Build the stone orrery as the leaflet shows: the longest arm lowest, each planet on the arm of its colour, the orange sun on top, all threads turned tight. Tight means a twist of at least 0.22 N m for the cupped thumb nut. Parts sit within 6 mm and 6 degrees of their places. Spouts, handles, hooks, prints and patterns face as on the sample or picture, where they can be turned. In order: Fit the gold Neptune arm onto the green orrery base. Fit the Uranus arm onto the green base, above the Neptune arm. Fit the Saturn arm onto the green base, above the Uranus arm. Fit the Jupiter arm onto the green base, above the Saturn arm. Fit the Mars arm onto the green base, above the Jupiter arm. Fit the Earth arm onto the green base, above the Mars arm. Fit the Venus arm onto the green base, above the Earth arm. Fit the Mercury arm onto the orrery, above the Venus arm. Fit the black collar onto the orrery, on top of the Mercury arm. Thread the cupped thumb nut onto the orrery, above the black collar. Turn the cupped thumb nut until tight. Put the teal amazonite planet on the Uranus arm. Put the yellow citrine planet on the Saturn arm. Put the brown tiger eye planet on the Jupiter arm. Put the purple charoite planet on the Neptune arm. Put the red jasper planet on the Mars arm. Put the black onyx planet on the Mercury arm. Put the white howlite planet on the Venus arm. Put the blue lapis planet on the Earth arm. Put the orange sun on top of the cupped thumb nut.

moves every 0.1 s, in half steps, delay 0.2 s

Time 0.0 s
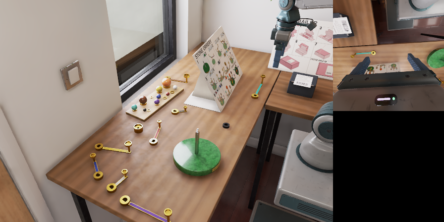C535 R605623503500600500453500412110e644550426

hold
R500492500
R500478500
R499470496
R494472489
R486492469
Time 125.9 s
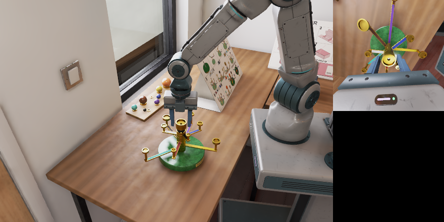C535 R504653442500600500600500509048e567533431

R500500500500412500500
R501500502500440500500
R500500500500468500500
hold
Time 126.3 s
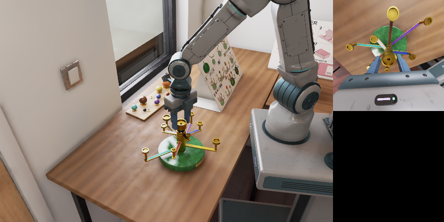C535 R504653442501600500570499572048e567533434

hold
hold
R500500500500500500460
R500500500500500500460
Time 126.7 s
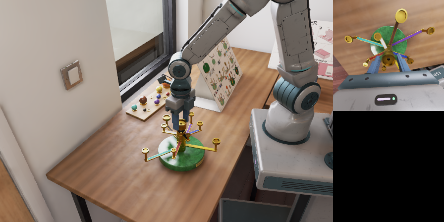C535 R504653442501600500563500577048e567533434

R500500500500500500462
hold
R500500500500512500500
R500500500500532500500
R500500500500562500500
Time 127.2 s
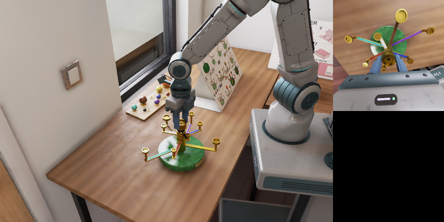C535 R504653442501600500564500577039e567533434

R500500500500592500500e501502479
R500500500500610500500
R500500500500616500500
R500500500500618500500
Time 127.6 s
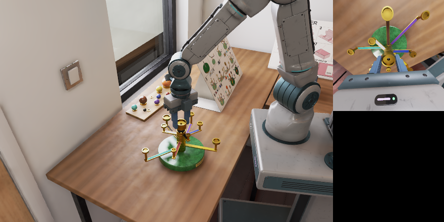C535 R505653442501600500594499534039e567534430

R500500500500618500500e498506469
R500500500500618500500
R498500501500616500500
R498500501500616500500e497510464
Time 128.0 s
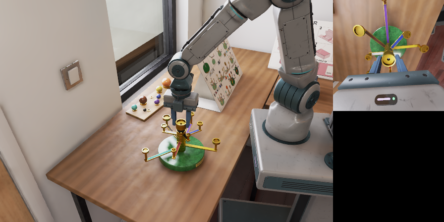C535 R505653442500600500587500450039e567535425

R498500501500618500500
R498500501500618500500
R498500501500616500500e496518452
R498500501502616499500
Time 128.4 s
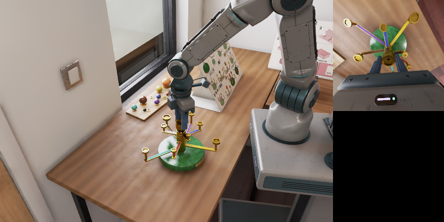C535 R505653442500600500518500402039e566537417

R499500502502618499500
R499500502500618500500e491528442
R499500502502618499500
R499500502502618499500
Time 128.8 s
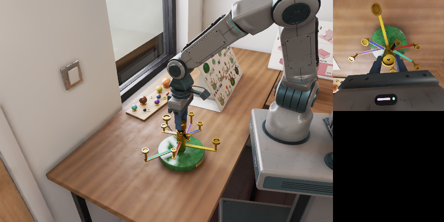C535 R505653441500600500437500422039e565542406

R499500502502616499500e488542437
R499500502502616499500
R501500502502618499500e486552438
R501500504500618500500
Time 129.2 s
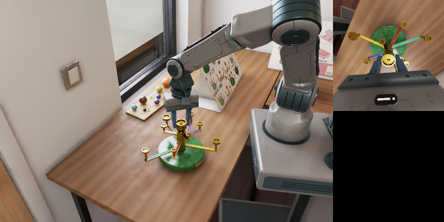C535 R504653441500600500400500497039e563551393

R501500504500616500500
R501500504502602499500e486552454
R501500502502578499500
R501500502502548499500
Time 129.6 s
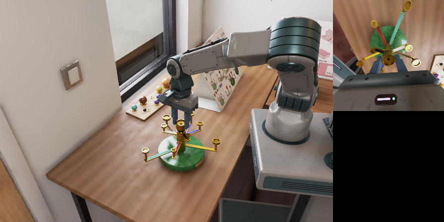C535 R504653441500600500432500574039e560561382

R501500502500522500500
hold
hold
R501500502500498500510
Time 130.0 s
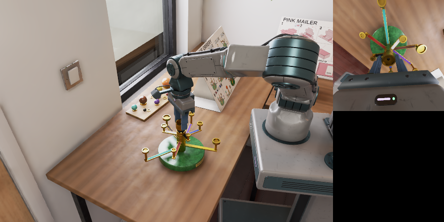C535 R504653441500600500458500591039e559564380

hold
hold
hold
R502500499500498500500
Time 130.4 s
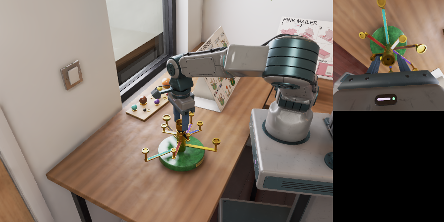C535 R504653442500600500457500590049e559564380

R502500499500480500500
R500498500500454500500
R501498502500422500500e509468527
R501500502500398500500
R500500500500386500500
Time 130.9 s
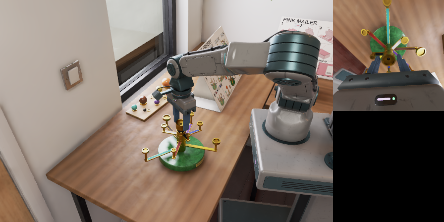C535 R504653441500600500437500578049e560560383

R500500500500382500500
R501500502500382500500e514454552
R500500500500384500500
R500500500500384500500
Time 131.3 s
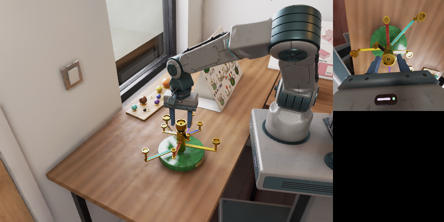C535 R504653442500600500400500505049e563549395

R500498500500384500500e511464557
R501498502500384500500
R500500500500382500500
R500500500500382500500e505476552
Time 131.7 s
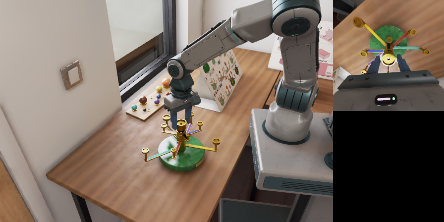C535 R505653442500600500431500427049e565541407

R500500500500384500500
R500500500500384500500
R501500502500384500500e504488540
R500500500500384500500
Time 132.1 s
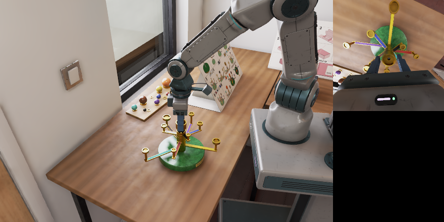C535 R504654441500600500511500401049e566537419

R499500498500384500500
R500498500500384500500
R501498502500384500500
R500500500500384500500e499496521
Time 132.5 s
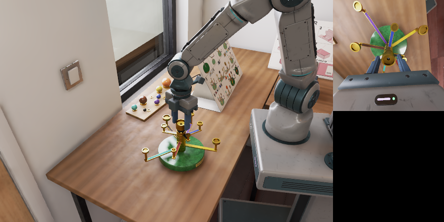C535 R504654442500600500583500444049e567535426

R500500500500382500500
R500500500500382500500
R501500502500388500500
R500500500500410500500
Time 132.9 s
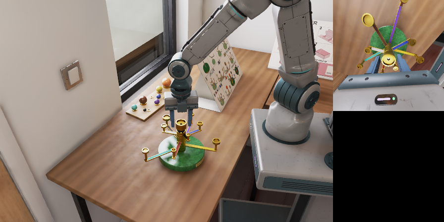C535 R505654442500600500596500527049e567534432

R499500498500438500500
R500500500500468500500
hold
hold
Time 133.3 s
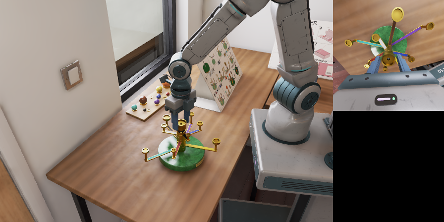C535 R505654441501600500565500576049e567533434

R500500500500500500500
hold
R500500500500500500460
R500500500500500500460
R500500500500500500460
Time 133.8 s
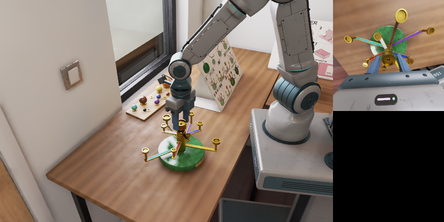C535 R504654442501600500563499577044e567533434

R500500500500500500490
R500500500500504500490
R500500500500522500490
R500500500500546500500e500502485
R500500500500578500500
